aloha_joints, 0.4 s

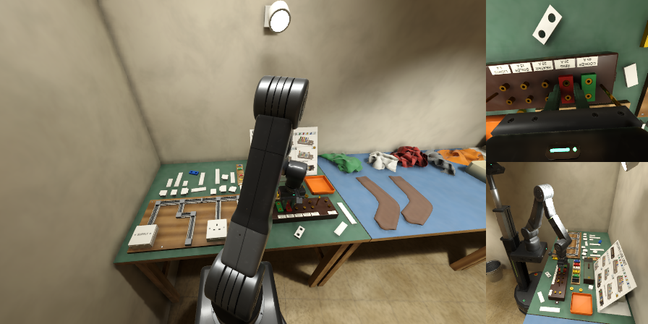R joints 29 40 102 0 38 150, 400 -259 53, 1 0 -100, -2 100 0, 25. Torso joints 469. Base. Camera -83 -7 704, 79 -6 -61, -7 -100 0
[0.498, 0.698, 1.778, 0.005, 0.658, 2.623, 0.23, 0.469, 0.000, 0.000, 0.000]

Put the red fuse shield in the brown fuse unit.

[0.489, 0.708, 1.767, 0.005, 0.661, 2.633, 0.17, 0.469, 0.000, 0.000, 0.000]
